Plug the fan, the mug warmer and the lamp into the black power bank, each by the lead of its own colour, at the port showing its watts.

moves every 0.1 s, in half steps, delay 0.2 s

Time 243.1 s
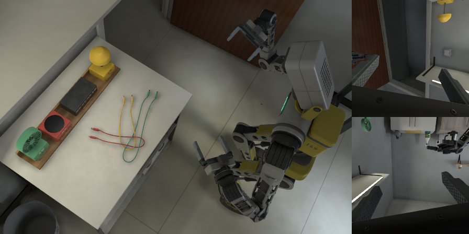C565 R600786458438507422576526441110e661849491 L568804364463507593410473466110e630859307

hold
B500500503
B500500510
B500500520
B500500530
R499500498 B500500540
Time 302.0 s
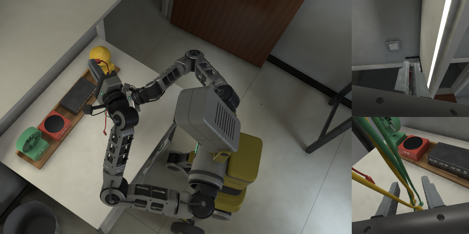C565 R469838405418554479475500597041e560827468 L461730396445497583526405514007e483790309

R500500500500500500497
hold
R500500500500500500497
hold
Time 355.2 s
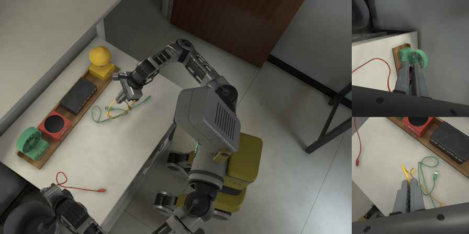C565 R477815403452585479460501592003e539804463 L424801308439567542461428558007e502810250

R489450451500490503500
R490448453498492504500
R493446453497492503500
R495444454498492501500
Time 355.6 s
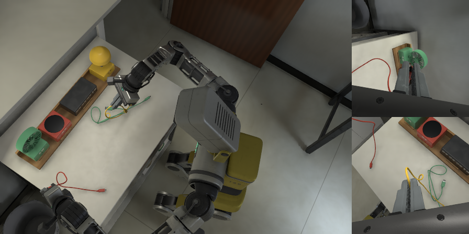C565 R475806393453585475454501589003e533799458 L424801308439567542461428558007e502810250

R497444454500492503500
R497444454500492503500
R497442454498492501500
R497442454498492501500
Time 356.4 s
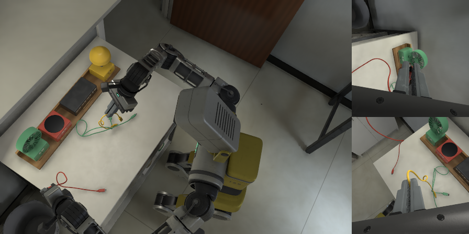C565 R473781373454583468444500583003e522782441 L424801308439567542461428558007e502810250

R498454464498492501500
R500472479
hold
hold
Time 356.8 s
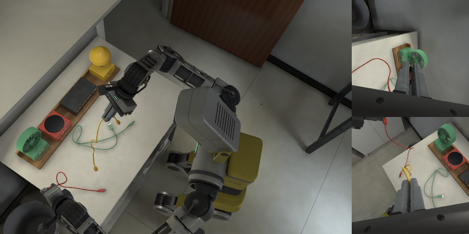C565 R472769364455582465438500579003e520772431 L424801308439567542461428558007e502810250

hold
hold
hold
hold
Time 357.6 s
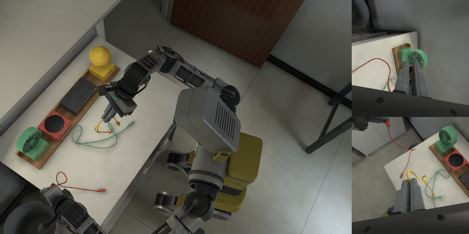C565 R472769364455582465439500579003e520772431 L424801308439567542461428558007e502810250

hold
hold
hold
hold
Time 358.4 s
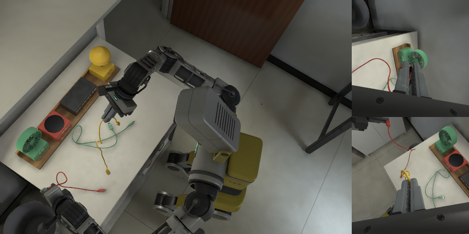C565 R472769364455582465439500579003e520772431 L424801308439567542461428558007e502810250

hold
hold
hold
hold
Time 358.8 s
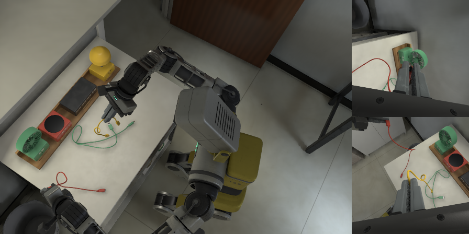C565 R472769364455582465439500579003e520772431 L424801308439567542461428558007e502810250

hold
hold
hold
hold
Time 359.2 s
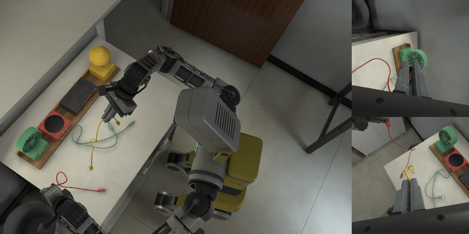C565 R472769364455582465439500579003e520772431 L424801308439567542461428558007e502810250

hold
hold
hold
hold
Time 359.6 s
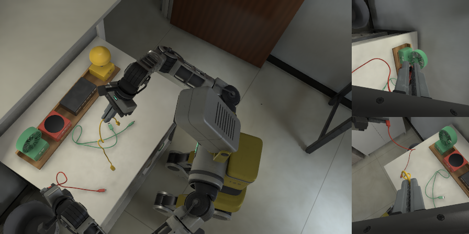C565 R472769364455582465439500579003e520772431 L424801308439567542461428558007e502810250

hold
hold
hold
hold
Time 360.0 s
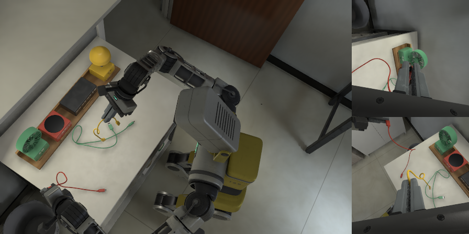C565 R472769364455582465439500579003e520772431 L424801308439567542461428558007e502810250

hold
hold
hold
hold
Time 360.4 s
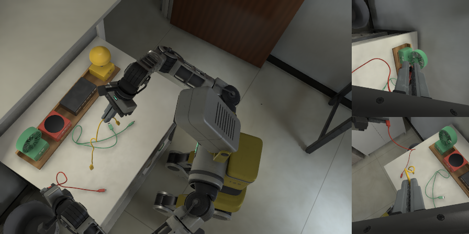C565 R472769364455582465439500579003e520772431 L424801308439567542461428558007e502810250

hold
hold
hold
hold
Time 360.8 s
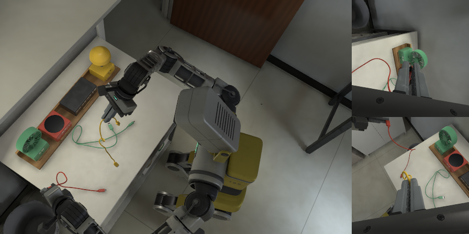C565 R472769364455582465439500579003e520772431 L424801308439567542461428558007e502810250

hold
hold
hold
hold
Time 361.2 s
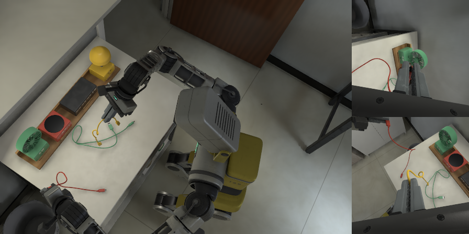C565 R472769364455582465439500579003e520772431 L424801308439567542461428558007e502810250

hold
hold
hold
hold
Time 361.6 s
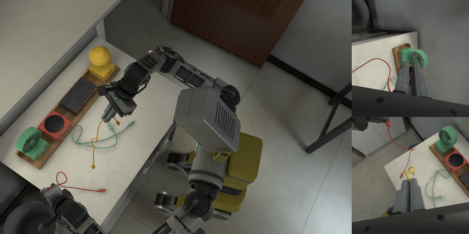C565 R472769364455582465439500579003e520772431 L424801308439567542461428558007e502810250

hold
hold
hold
hold
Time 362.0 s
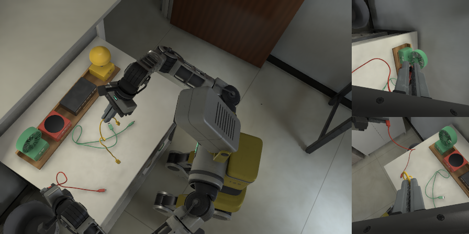C565 R472769364455582465439500579003e520772431 L424801308439567542461428558007e502810250

hold
hold
hold
hold
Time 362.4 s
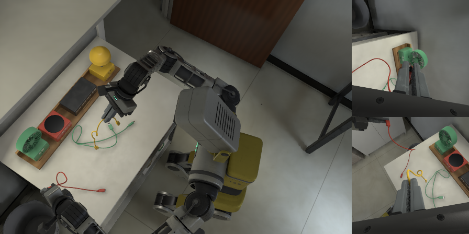C565 R472769364455582465439500579003e520772431 L424801308439567542461428558007e502810250

hold
hold
hold
hold
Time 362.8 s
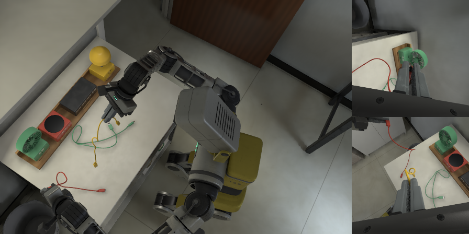C565 R472769364455582465439500579003e520772431 L424801308439567542461428558007e502810250

hold
hold
hold
hold
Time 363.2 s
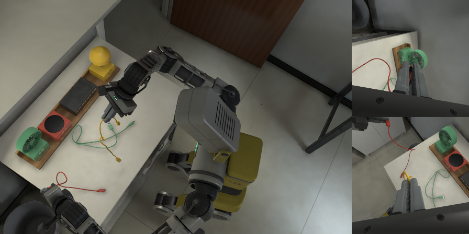C565 R472769364455582465439500579003e520772431 L424801308439567542461428558007e502810250

hold
hold
hold
hold
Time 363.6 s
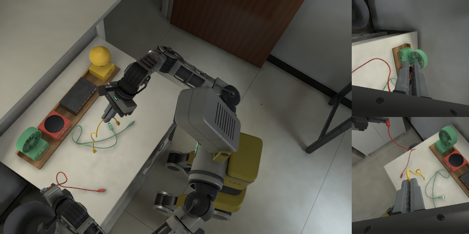C565 R472769364455582465439500579003e520772431 L424801308439567542461428558007e502810250

hold
hold
hold
hold
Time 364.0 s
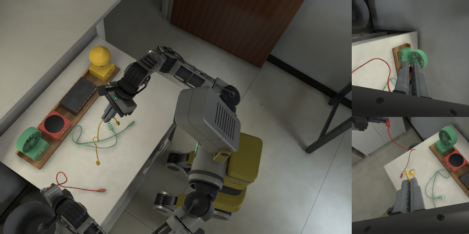C565 R472769364455582465439500579003e520772431 L424801308439567542461428558007e502810250

hold
hold
hold
hold
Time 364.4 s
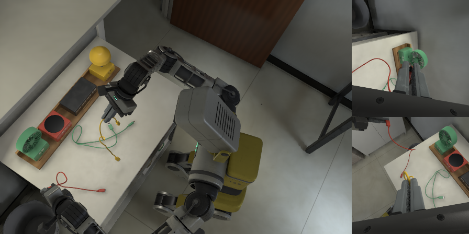C565 R472769364455582465439500579003e520772431 L424801308439567542461428558007e502810250

hold
hold
hold
hold
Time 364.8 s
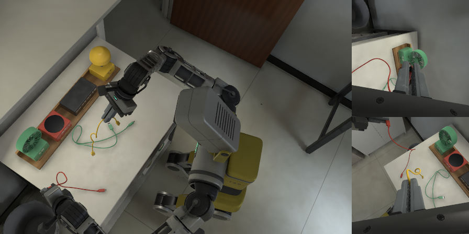C565 R472769364455582465439500579003e520772431 L424801308439567542461428558007e502810250

hold
hold
hold
hold
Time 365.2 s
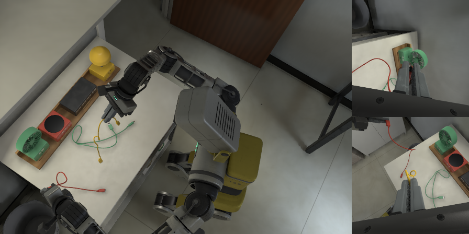C565 R472769364455582465439500579003e520772431 L424801308439567542461428558007e502810250

hold
hold
hold
hold
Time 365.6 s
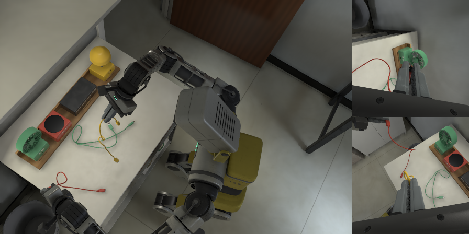C565 R472769364455582465439500579003e520772431 L424801308439567542461428558007e502810250

hold
hold
hold
hold
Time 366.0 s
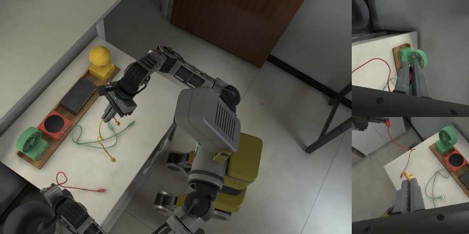C565 R472769364455582465439500579003e520772431 L424801308439567542461428558007e502810250

hold
hold
hold
hold
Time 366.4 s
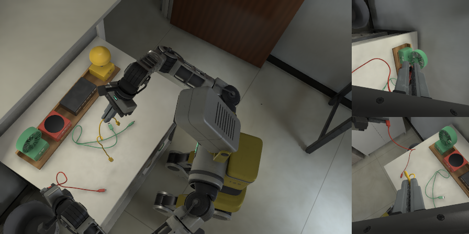C565 R472769364455582465439500579003e520772431 L424801308439567542461428558007e502810250

hold
hold
hold
hold
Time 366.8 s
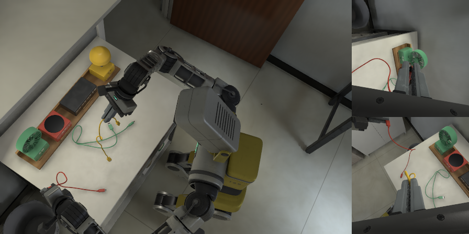C565 R472769364455582465439500579003e520772431 L424801308439567542461428558007e502810250

hold
hold
hold
hold
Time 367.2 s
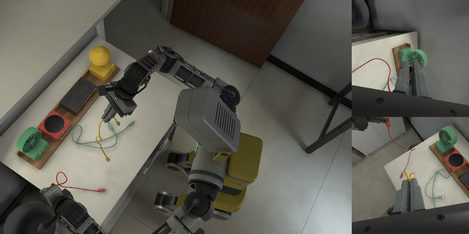C565 R472769364455582465439500579003e520772431 L424801308439567542461428558007e502810250

hold
hold
hold
hold
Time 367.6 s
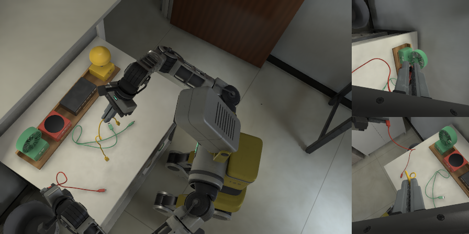C565 R472769364455582465439500579003e520772431 L424801308439567542461428558007e502810250

hold
hold
hold
hold
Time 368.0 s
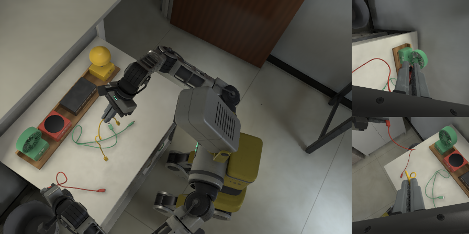C565 R472769364455582465439500579003e520772431 L424801308439567542461428558007e502810250

hold
hold
hold
hold
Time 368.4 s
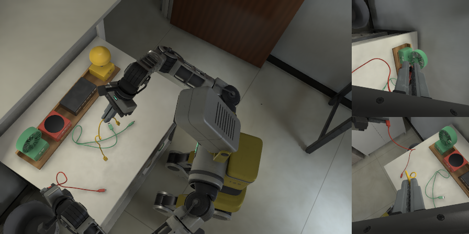C565 R472769364455582465439500579003e520772431 L424801308439567542461428558007e502810250

hold
hold
hold
R496502532500508503500e514494528
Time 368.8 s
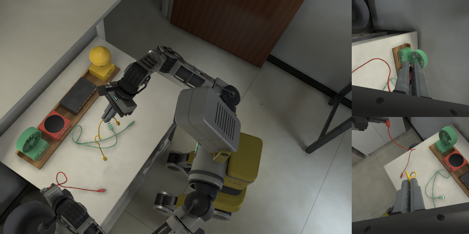C565 R472769364455582465439500579003e520772431 L424801308439567542461428558007e502810250

R493506565498516504500e525498556
R493506583497518505500
R493508586498520504500
R491508587498520504500
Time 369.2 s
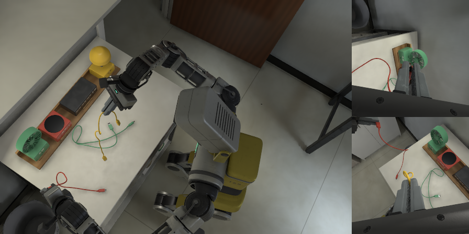C565 R471769375450580468446499584003e524773440 L424801308439567542461428558007e502810250

R491506587498520504500
R491506587498520504500
R493508586498520504500
R491508587498522504500
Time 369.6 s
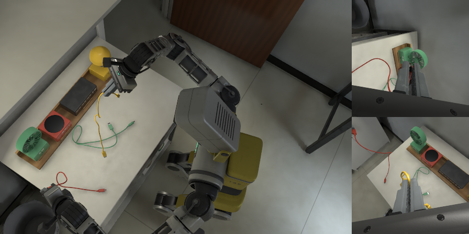C565 R470771392443578475458499591003e529776449 L424801308439567542461428558007e502810250

R493508589498522504500
R494510585498520504500
R497512582498518504500
R503520577498516501500
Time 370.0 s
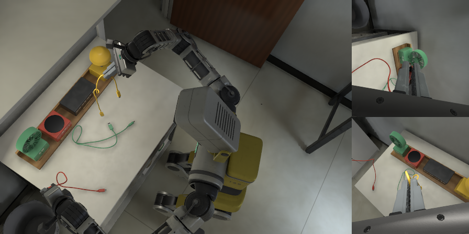C565 R468773413437576484475500597003e538781461 L424801308439567542461428558007e502810250

R508530570500514497500
R516538561502512496500
R522546552500510494500
R527552549499510493500
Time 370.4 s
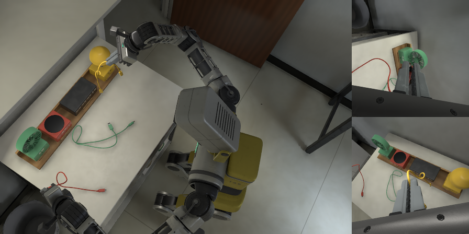C565 R470779429436576490485500599003e546786468 L424801308439567542461428558007e502810250

R528556544501508492500
R530556543502506490500
R531556545502506490500
R531558545501508492500
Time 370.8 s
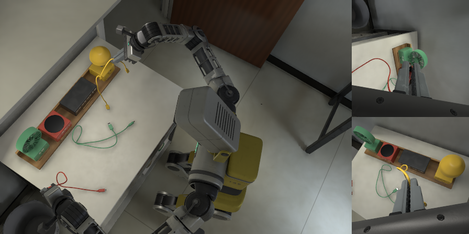C565 R475790438439579494491500600003e553791472 L424801308439567542461428558007e502810250

R531558545499508490500
R530558543499506490500
R531558542502506490500
R531558539502508490500
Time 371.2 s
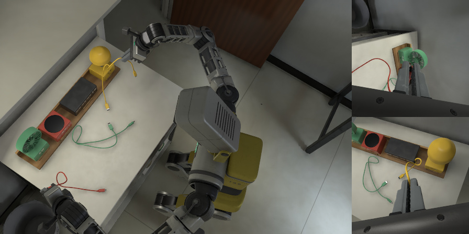C565 R482802447445583497496501600003e564796477 L424801308439567542461428558007e502810250

R532558536501506492500
R534558526499504493500
R536558519500504494500
R538558510500504494500
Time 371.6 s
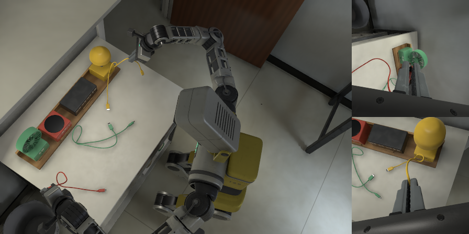C565 R489815456450587500501500600003e575799479 L424801308439567542461428558007e502810250

R538558501500504494500
R539558495
R537560491500500497500
R539560490499502496500
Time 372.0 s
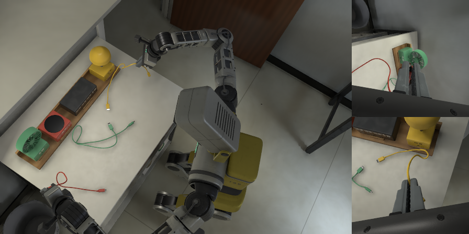C565 R497828457454589502504500600003e586800480 L424801308439567542461428558007e502810250

R537560491
R533560492
R526560493500500497500
R514556495
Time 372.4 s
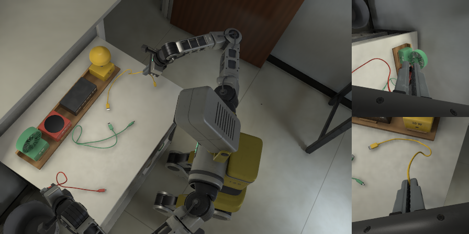C565 R506843455455589502505500600003e598798479 L424801308439567542461428558007e502810250

R505552496
R495550497
R486548499
R482548500
